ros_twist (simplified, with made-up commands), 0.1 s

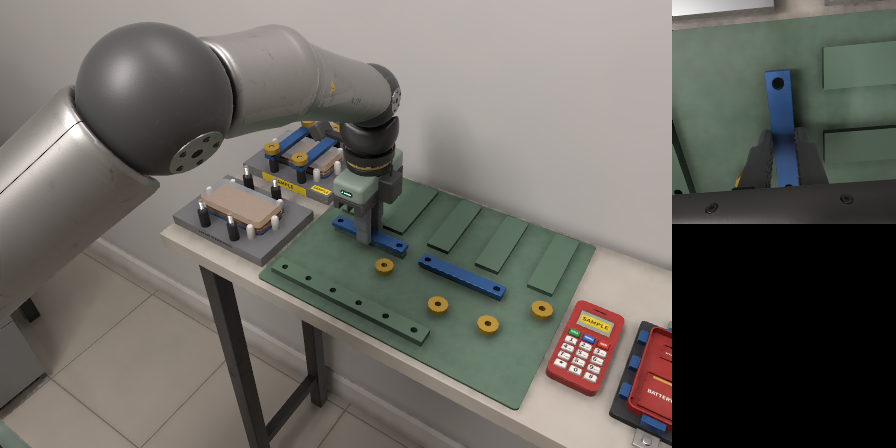R 628 -148 879, 0 0 -100, 100 1 0, 19. Base. Camera 98 -479 1439, 60 45 -66, 57 -82 -4

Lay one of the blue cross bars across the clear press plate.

twist: {linear: {x: -0.025, y: 0.116, z: 0.125}, angular: {x: 0.00, y: 0.01, z: -0.79}}
gripper: {position: 0.009}
cmd_vel: {linear: {x: 0.000, y: 0.000}, angular: {z: 0.00}}
